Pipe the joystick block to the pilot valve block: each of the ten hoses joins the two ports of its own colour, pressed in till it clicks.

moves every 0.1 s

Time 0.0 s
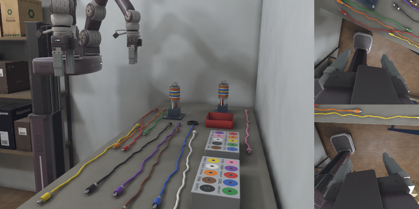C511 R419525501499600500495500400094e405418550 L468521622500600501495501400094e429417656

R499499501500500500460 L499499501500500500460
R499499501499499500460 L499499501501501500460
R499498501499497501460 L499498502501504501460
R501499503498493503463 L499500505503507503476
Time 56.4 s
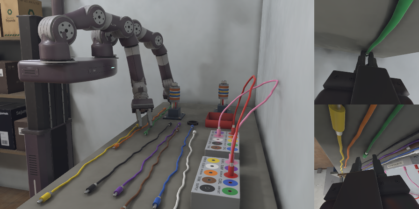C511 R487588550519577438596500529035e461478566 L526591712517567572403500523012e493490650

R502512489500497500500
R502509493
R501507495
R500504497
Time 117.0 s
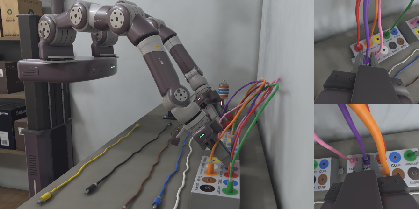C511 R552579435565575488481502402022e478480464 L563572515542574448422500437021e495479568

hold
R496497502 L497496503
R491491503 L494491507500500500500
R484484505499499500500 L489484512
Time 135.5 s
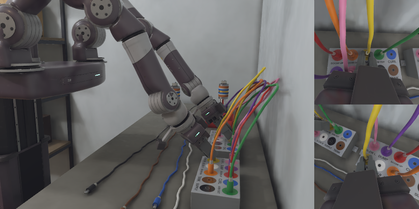C511 R540579448561576524536501407012e469476434 L567579493560575472457501410013e487485518

hold
hold
hold
R497509500500500504500 L497509501501500503500
R498506500500500502500 L497505501500500502500
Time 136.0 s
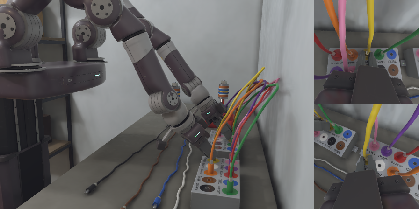C511 R540580448560576524536501407013e469476434 L567579493560575472457500410013e487485518

R498502500500500501500 L498502500500500501500
R499500500500500500500 L499499500500499499500
R499498500 L499498500
hold
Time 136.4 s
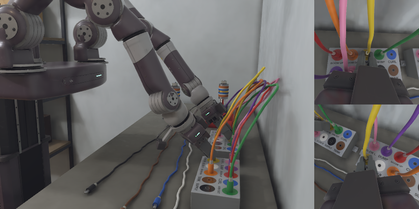C511 R540579448560576524536501407012e468476434 L567579493560575472458500409013e485485518

hold
R499497500500500499500
hold
R499498500500500499510 L499498500500500499510
L499498500500500499509
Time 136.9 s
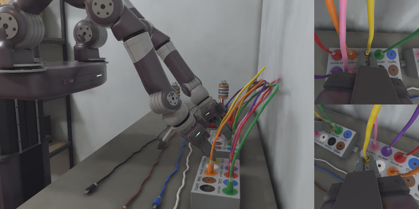C511 R540579448561576524536501407022e468476434 L567578493561574472458500409023e485485518

hold
hold
R496497499e493502500 L496497501e504493500
R492491497 L492491503
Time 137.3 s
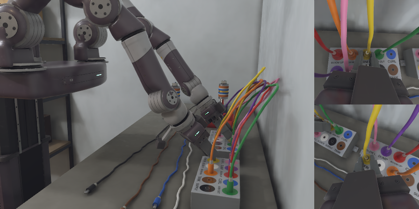C511 R540578447561576524536501407022e467476434 L567578493561574472458500409022e485484518

R485483495500500501500 L485482507501501501500
R477476493499500502500 L478476510502501503500
R472468491498499503500 L473469512504502506500
R467465489497497505500 L467466514506503510500
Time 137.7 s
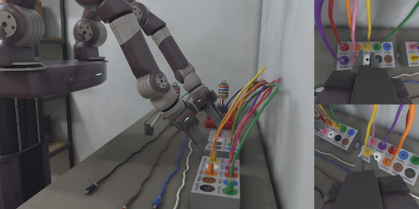C511 R530567444558578523537500407022e460465433 L558567497556579474456501410022e482471520

R467469489497496507500 L467469515508505513500
R471478492496496509500 L471478515510506515500
R478488495496496509500 L476489514510506515500
R484495498496496508500 L481496512509506514500
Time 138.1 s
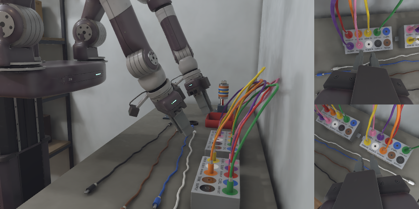C511 R520559440548585521542499409022e456450431 L546559503537591481448503415022e488448520

R485497499496496508500 L484498511508505512500
R486498500496496507500 L485498510507505510500
R487499500497497505500 L486499508505505509500
R488500500498497505500 L487501507505504508500
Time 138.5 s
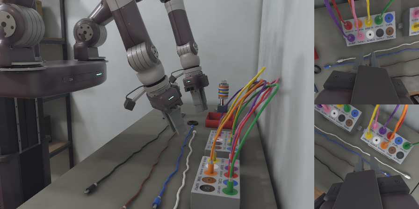C511 R515558440540590519546498411022e458445432 L541558507523597487442503419022e499439519

R489500500498497505500 L488502507505504508500
R488501500497497506505 L487501508506505509505
R485502500495496507500 L483502513508507512500
R482503500494495509500 L481503516509508514500
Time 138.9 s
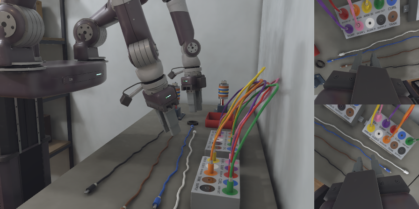C511 R510559440531594516551498414027e462441432 L535559511507600495435501424027e500439519

R481504501494494509500 L482503518510509515500
R483505500495493510500 L483502517509510515500
R484505499494493510500 L484502517509511514500
R484505499494493510500 L486502516508510513500
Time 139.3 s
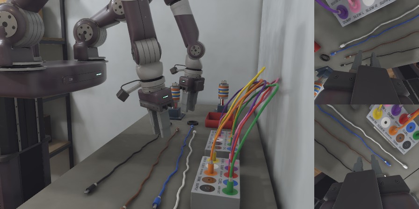C511 R503561440516598510559499419027e470438434 L529560519487599508425495434027e502442519

R486503498494494508500 L488502514507509512500
R488503498495494507500 L489502513506509511500
R488503497494493507500 L489502514506511510500
R488504495492493509500 L489502516507512511500
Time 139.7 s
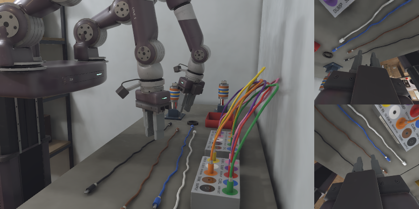C511 R498562439504600503567500426027e474437436 L525561525473594520417488445027e505446518

R489504493491492509500 L490502518508513512500
R490504492490491509500 L491503519507514511500
R491504492490490510500 L493504520507515510500
R492504492490489510500 L495504521507516509500
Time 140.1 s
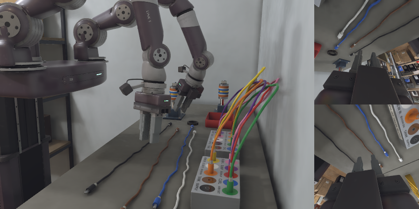C511 R495564437491599490577501436027e476440440 L522563533464586536410479462027e508452517

R493504492489489509500 L497504522507517507500
R494504492488489509500 L498503522507518505500
R496504490488488508500 L500504522507518503500
R498504489487488508500 L502505522507518501500
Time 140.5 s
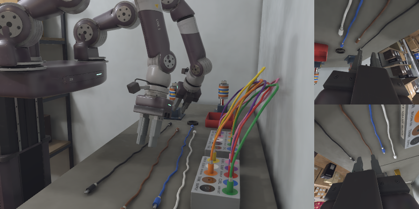C511 R493566433482594471586501450027e479445445 L522565543469580552405474483027e509456517

R500505489487488507500 L506505521507518498500
R503504489487489507500 L509505521507518495500
R508504487486489506500 L513504519507517492500
R513503486486490505500 L518504516507516490500
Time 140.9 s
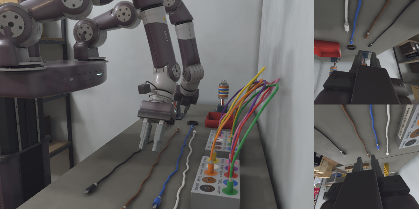C511 R496569428480584450593501464027e482453451 L527567552490575565402482505027e510458517

R517507484487491504500 L522508516508515488500
R519513481487491503500 L525513517507513487500
R515522479489493502500 L523521517506510488500
R509529480493495501500 L517528517504507491500
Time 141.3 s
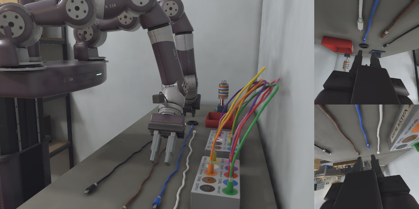C511 R503576420482574435597501474027e486466453 L537575559513568572402496521027e512466518

R503528483496497500500 L510527515502504494500
R499522488 L504520511
R498513493 L501511506500501498500
L499504501
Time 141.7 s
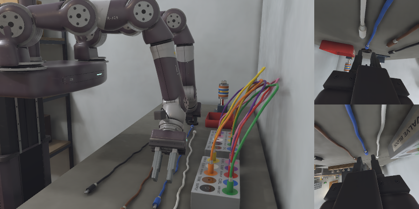C511 R504584416483572433597500476027e489476451 L539582563517567572403500524027e515475522

L498500499500500499500
hold
hold
R498503496 L500502503
R496507491 L500506507
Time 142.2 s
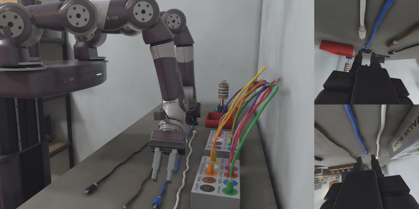C511 R503584415484572433597500476027e489477450 L539583564518567572403500524027e515476522

R494511486 L501510510
R494512484 L502511511
R495512485 L502511511500501500500
R496511488 L501509511
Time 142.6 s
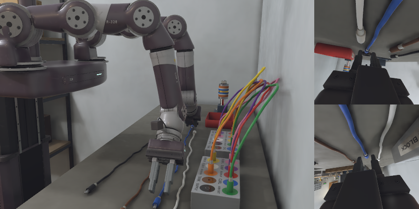C511 R502589410483572433597500476027e490481446 L540588568518567572403500524027e515481526

R496510490 L500508509
R497508493 L500507506
R498504496 L500504503
hold
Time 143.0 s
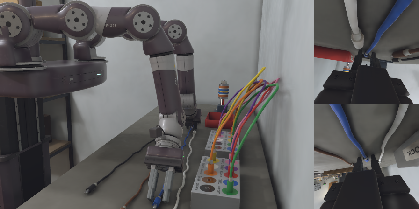C511 R501592407484572433597500476027e490484444 L541591571518567572403500524027e515485529

R498502498499500500500
R498502498499500500473 L499500500500500500473
hold
hold
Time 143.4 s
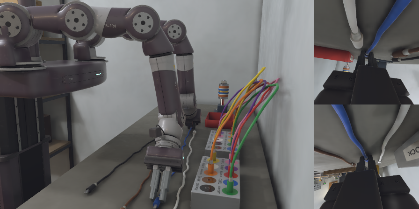C511 R501592407484572432597500476013e490484444 L541591572518567572403500524013e515485529

hold
hold
hold
R499494499 L500492499
R499485499501500500500 L499483498499500500500
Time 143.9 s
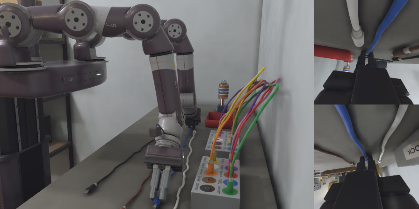C511 R501591407484572432597500476012e490483444 L541589571518567572403500524012e515484529

R499472502503501500500 L498470497498499501500
R497462504504503500500 L496461495497497501500
R497453507506505499500 L495453493494495502500
R497450509509506499500 L493449490492494503500
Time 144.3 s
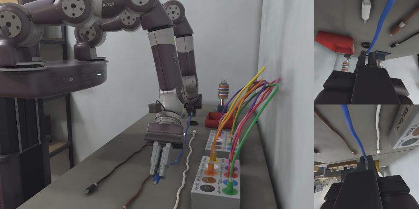C511 R501575409482577439596500472012e488467443 L540573569514572568402500520012e513467529

R495455510512509498500 L490454487489491504500
R492464509514511497500 L487464483486489505500
R489475508515513495500 L485475481485488504500
R488484507515513494500 L484484480485488502500
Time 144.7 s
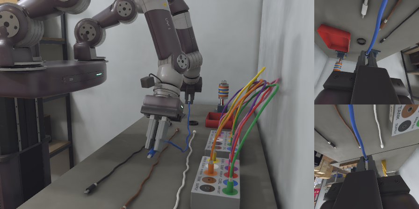C511 R498561413479588458591502458012e481448438 L535560562500584554400497505012e506449530

R487491506514513494500 L483490480485487501500
R487494506513514493500 L482494479484487500500
R488496505513514492500 L483497479485487499500
R490497504512513491500 L485497478485487498500
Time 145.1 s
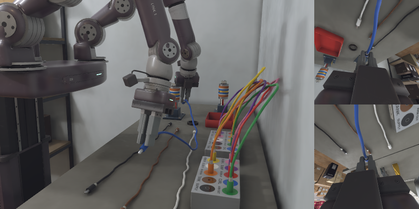C511 R493559415482596479581502441013e476440431 L528557554493593535401497488012e502441531

R492497503511513490500 L487497475485487497500
R494497502511513490500 L490496473485487496500
R496497502511513489500 L491496472485487495500
R499496501510513489500 L493496471485487495500
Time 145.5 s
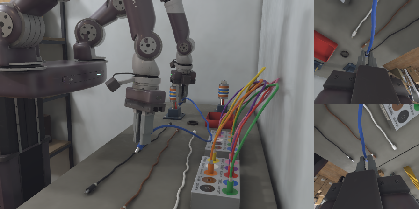C511 R491558416495600497568501427013e471435424 L524556543495599514405499470012e498436532

R501496501509512489500 L495496472486488495500
R503496500508510489500 L497496474487490495500
R505495499508509489500 L498496474488491494500
R506495499507509489500 L500496474489491494500
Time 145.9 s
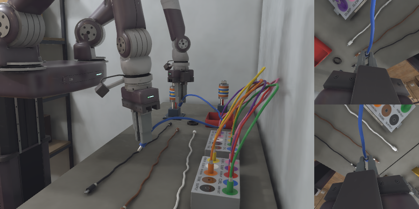C511 R493556416510599507557500418013e467432418 L524555532501600496410500456012e496433532

R508494498507509489500 L500495473489491494500
R509494497507510487500e475506495 L502494470487490493500e498498497
R511493496507511486500 L504493467486490492500
R512493495508511486500 L506493464485490492500
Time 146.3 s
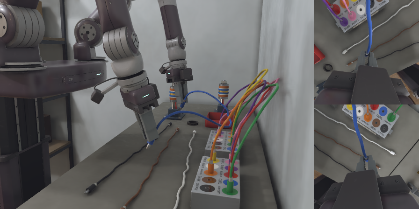C511 R497554414529595514543500410013e458434416 L525553519513597480417499444013e494431530

R515493494508511485500 L510493462485489491500
R522493491509511486500 L517492459485489491500
R528492489509510487500 L523492455485490492500
R535494489508509489500 L530494454487492494500
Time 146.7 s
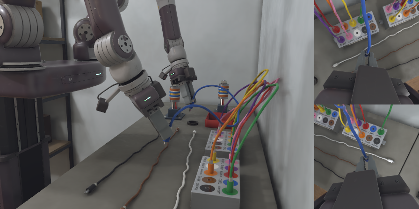C511 R507552411548585519530505405013e453438413 L533550501527589464426495432013e494432525

R540497489506507492500 L535497455490493495500
R543505493504505494500 L537504457492495496500
R545512499503503494500 L538512459494497495500
R545522505501502493500 L536521463495498494500
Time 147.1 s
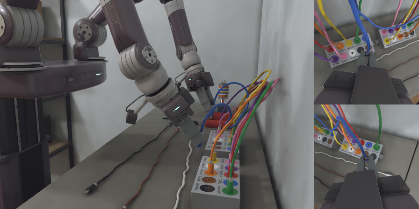C511 R527555408557579521524508403013e460447411 L548554484535584458430493429013e499440516

R543528508499501492500 L533528467496499493500
R536532509498501492500 L528531473497499491500
R529530508497501491500 L523530479497500490500
R519526506497501492500 L516525485498500491500
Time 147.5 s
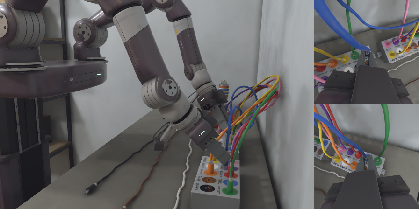C511 R542568411566573518524503403013e468464413 L560567473544577454430497429012e506456509

R511519504498500493500 L509519491498500493500
R504511503499500496500 L504511496499499495500
R500505502
hold
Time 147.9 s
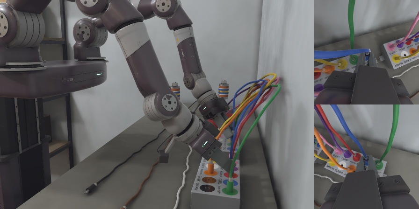C511 R544572412570570517524500403013e469472414 L562571472548574454431500428012e507464507

hold
L499499500
hold
hold
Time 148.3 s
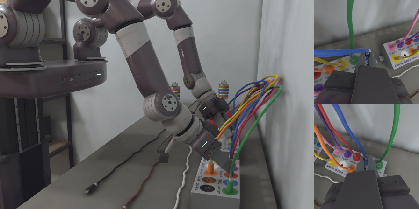C511 R544572412570570517524500403013e469472414 L562571472548574454431500428012e507464506

R499500502
hold
hold
hold
R499500502 L499500500
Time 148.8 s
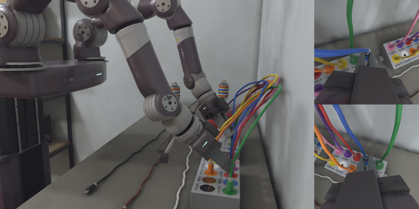C511 R544573412570570517524500403012e469472414 L562571472548574454431500428012e507464506

R500502503500500501500 L499502500
R501503503500500502500 L499503500500500501500
R501503502 L499504501
R501503501 L499503501
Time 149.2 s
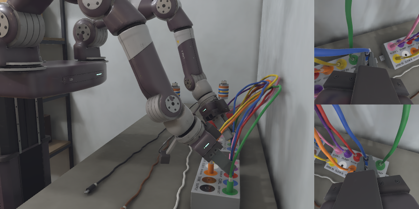C511 R544574413568571517524501403013e470473415 L562573472547575454431500428012e508465506

R499503501 L498503501
R499503501 L498503500
R498503501 L499503500
R499503500 L499503500
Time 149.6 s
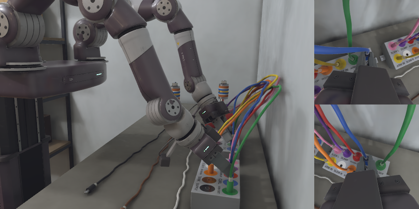C511 R544576413568571517524501403012e470475415 L562574472548575454431500428012e508467506

R499503500 L499504501
R499504501 L499504501
R499504501 L499503500
hold
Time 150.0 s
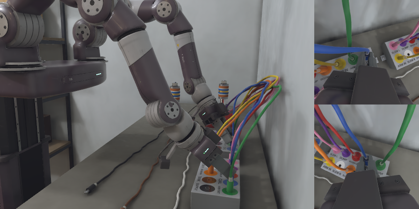C511 R544577413569571517524500403013e470476415 L561576472548574454431500428012e509468506

hold
R498506502500500502500 L498505500500501501500
R498510502500500503500 L498509501501501502500
R497512502 L497512501
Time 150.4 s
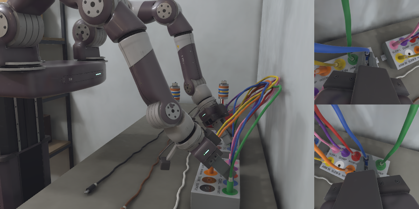C511 R545578413568571517523500403013e471477415 L562577472547575453430500428012e509469506

R496513503501500503500 L497513501502500503500
R496515503501500504500 L496514501
R495517503 L496516501
R495518503500499505500 L496516501
